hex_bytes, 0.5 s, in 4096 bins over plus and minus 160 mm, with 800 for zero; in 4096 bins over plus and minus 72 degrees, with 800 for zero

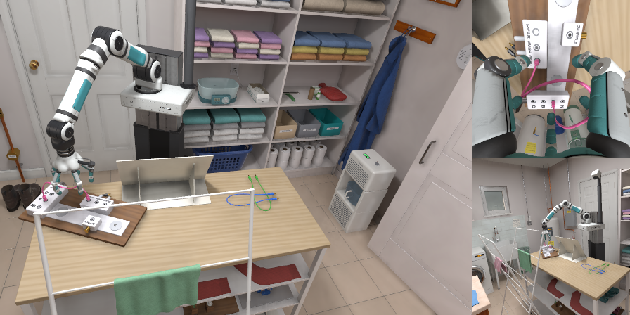R -561 900 989, 0 100 1, -90 1 -44, 115, tips 0 -66 147, 62 -20 147, 38 53 147, -39 53 147, -62 -20 147. Base. Camera 1096, 7 57 82, 99 -12 0

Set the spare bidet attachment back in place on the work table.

8918A77ED7FD80AA5445C8008008008008008008008008008008008008048017F2800800800
